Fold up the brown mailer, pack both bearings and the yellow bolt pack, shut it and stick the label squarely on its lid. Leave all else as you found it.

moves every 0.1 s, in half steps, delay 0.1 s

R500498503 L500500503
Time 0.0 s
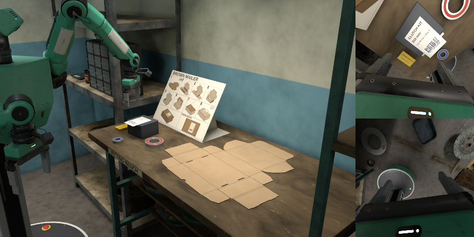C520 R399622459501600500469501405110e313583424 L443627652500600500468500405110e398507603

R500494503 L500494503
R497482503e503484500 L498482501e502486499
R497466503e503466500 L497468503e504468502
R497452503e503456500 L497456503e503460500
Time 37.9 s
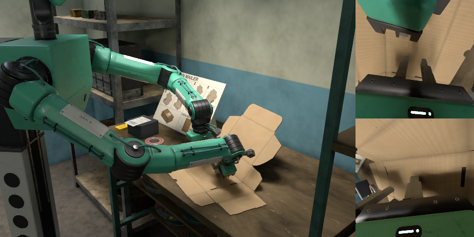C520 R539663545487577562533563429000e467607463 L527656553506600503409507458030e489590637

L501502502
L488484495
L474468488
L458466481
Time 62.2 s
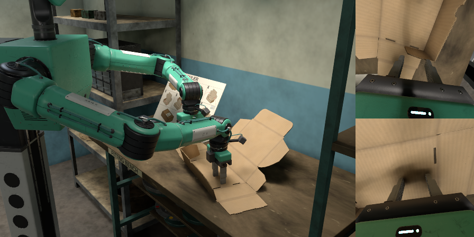C520 R540664532504600502536500407051e474592464 L517642575503600495417500444046e480582663

L544494549488436495460
L550502544488438495476
L552506543486438493500
L551506541486438493500e479502525
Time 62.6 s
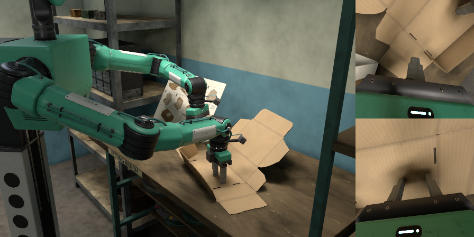C520 R540664532504600502536500407051e474592464 L527642586511599488453495412000e474583672

L551506541488438495500
L552506540488438495500
L552508540486438493500
L553508541488438492500
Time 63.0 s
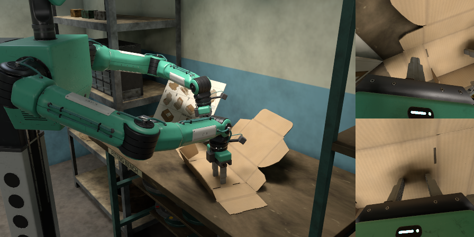C520 R540664532504600502536500407051e474592464 L538643595522597486498487401000e470584676

L552508540489438493500
L544506533488438495500e496510501
L533504524488442495500e495504504
L519500513493464495500e498502501
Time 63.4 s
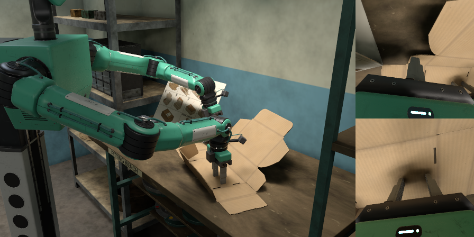C520 R540664532504600502536500407051e474592464 L548645603532594490544476413000e469586677

L505500503497488497500
hold
hold
L511522501
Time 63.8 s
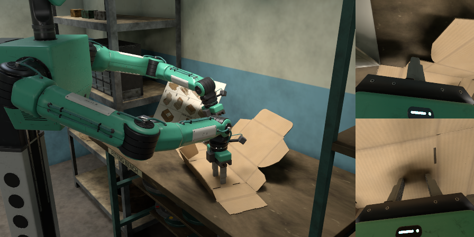C520 R540664532504600502536500407051e474592464 L549645604533594490546475415000e468586677

L524546501
L525556492
L517548483
L494524484
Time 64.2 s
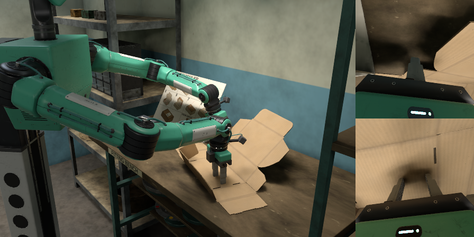C520 R540664532504600502536500407051e474592464 L553655602533594490546475415000e470591673

L471498488
L454480489503500500500
L447476484506500500500
L448476460509498495500
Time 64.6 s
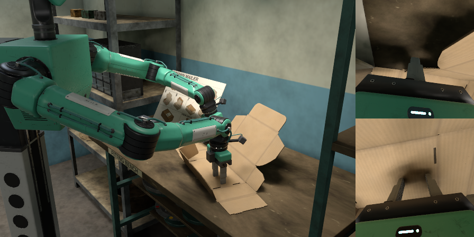C520 R540664532504600502536500407051e474592464 L545652600534594492546477414000e468591675

L455474438511498488500e519500479
L475480421508498491500e535500457
L494488416506500498500
L510500418508500504500
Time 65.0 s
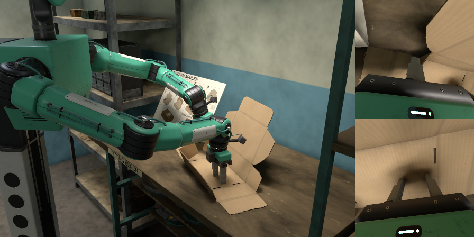C520 R540664532505600502536500407051e474592464 L539648585539592498546479413000e475591667

L519512426512500505500
L525526437512500505500
L530534449511502507500
L533536467511502507500
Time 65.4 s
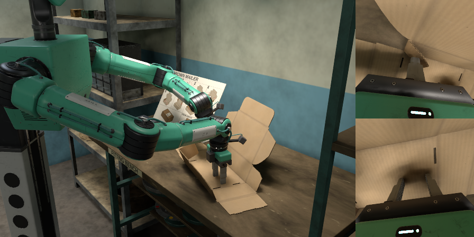C520 R540664532504600502536500407051e474592464 L546654571534594507546490412000e483594650

L530534483512500505500
L519520494
R497520500 L503502500503500500500
R497500500 L480480507e500488513
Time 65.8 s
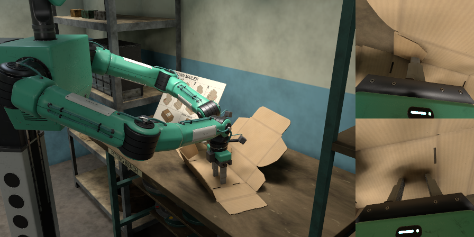C520 R540664532504600502536500407051e474592464 L549658569532594512546495412000e485595643

R496476498 L459464511498500501540e496482529
R495442497 L452476493496506511540
R489414493e506456476 L450498466496510519540
R484410482500492500500 L446516452494512524520
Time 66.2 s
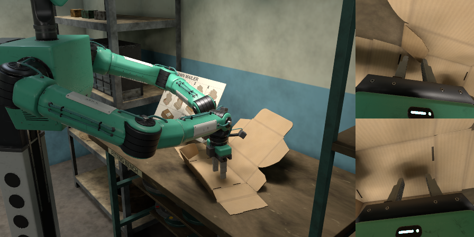C520 R539653532505600502536500407052e475586460 L540654567525596509543497410050e485594646

R478416468500480500513 L444526456494512526500
R466438450498456501500 L451528479494512526500
R453462435497434503500 L464526501494510524500
R447480425497424503500 L480532507496506514500
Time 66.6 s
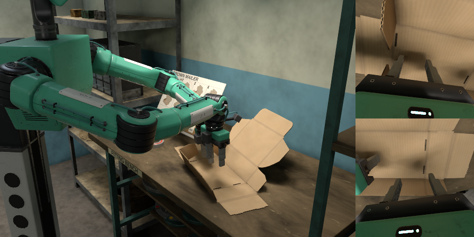C520 R531639519504600502568498427065e471579447 L530661563506600502535500406052e484598644

R444492422498422504500e461482420 L491536502
R443502420498422504500 L497530500
R443508423497422503500 L498520501
R443520436497420503500 L498522501
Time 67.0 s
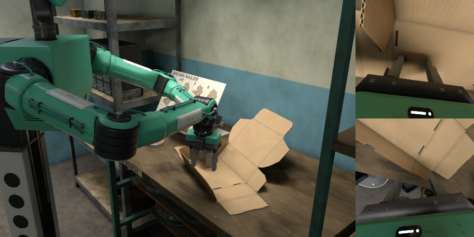C520 R520639504502600502596498471065e462576430 L529664563506600502534500406052e483600643

R449530452497422503500
R460532471497422503500
R473526486497428503500e490498488
R486516496497454503500 L498520501500500500500
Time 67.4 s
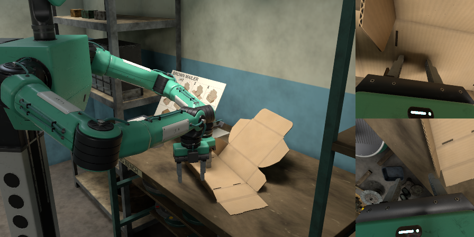C520 R511645497501600500596499528065e456577422 L529664563505600502534500406052e483600643

hold
R500500500
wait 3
R503500500
hold
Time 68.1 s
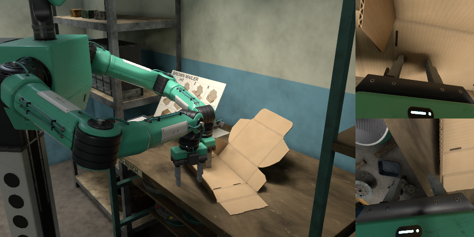C520 R510646497500600499594500535065e456576422 L529664563505600502534500406052e483600643

R503500500
hold
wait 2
R499500498 L497520497 B500500501
R496500493500502500500 L499520490500502500500 B500500503
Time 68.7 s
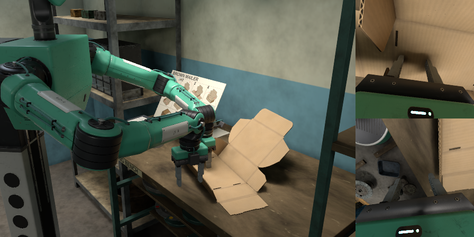C520 R511646497500600499594500535065e456576423 L529664563505600502534500406052e483600643

R494500487 L500520484 B500500507
R492500481500504500500 L501520476499504498500 B500500510
R488500473500506500500 L500520469500506497500 B500500513
R486498468500508500500 L502520462500506497500e510504463 B500500516
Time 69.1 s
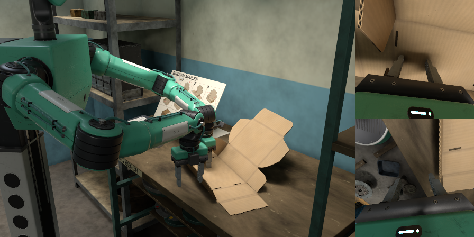C520 R511646497500600499594500534065e457576422 L529664563504600502534500406052e482600642

R486498465500508500500 L501520457500508500500 B500500519
R485500460501508502500 L501520452500508500500 B500500520
R482502460501508502500 L501520452500508497500 B500500521
R482500460500508500500 L501520449500508497500 B500500522
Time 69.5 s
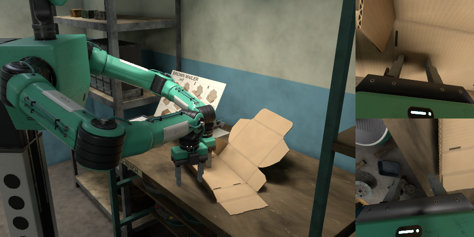C520 R510646496500600500594500534065e459576420 L529664563504600502534500406051e479600640

R484500459500508500500 L501520452500508500500 B500500522
R485498460500508500500 L501520452500508500500 B500500521
R485500463500508500500 L501520457500508497500 B500500519
R486500468500506500500 L500520460500506497500 B500500517
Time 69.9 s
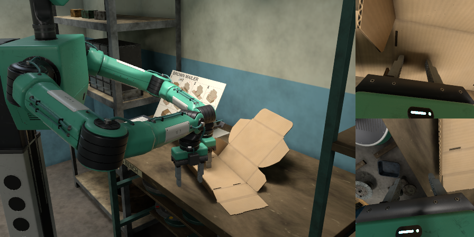C520 R511646497500600500594500535065e461575419 L529664563504600502534500406051e476600639

R488500471498506501500 L500520466500506500500 B500500515
R490500479498506501500 L501520473500504500500e505502472 B500500512
R493500485 L500520482 B500500509
R495500491 L499520490500502497500 B500500505
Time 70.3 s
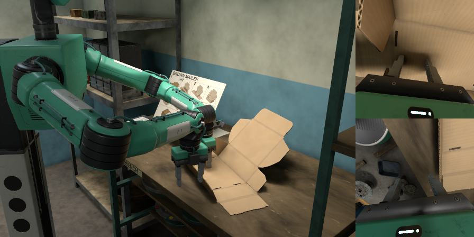C520 R511646497500600500594500534065e462575419 L529664563504600502534500406051e474600637

L499520496
hold
hold
R502518499 L500500500500500500500
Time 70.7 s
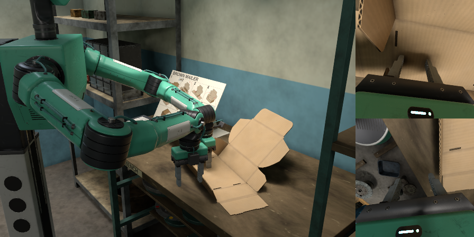C520 R511646497500600500594500535065e462575419 L529664563505600502534500406051e474600637

R505538496
R505544496
R508534501 L497500503
R538508505
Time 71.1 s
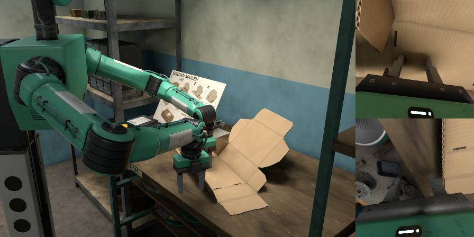C520 R513655496499600500594501535065e462578420 L530664562504600502534500406052e474600637

R571480513
R578474533
R564484551e552500561
R542492564e549498561
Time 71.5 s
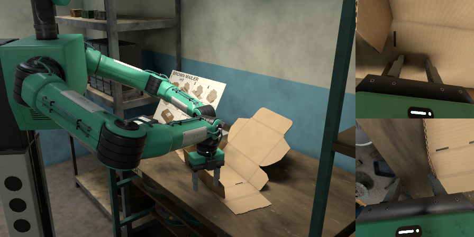C520 R528651502499600500594501535064e471578430 L530664563505600502534500406051e474600638

R521496571e542506559
R500500568e530512548
R484502561502498499486e521512537
R475502550e515508527
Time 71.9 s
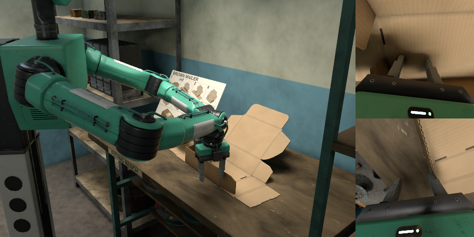C520 R529651515500600500594500535061e478579439 L530664563505600502534500406051e474600638

R472504545500498500467
R474504535
R477504525500500500479
R489502515
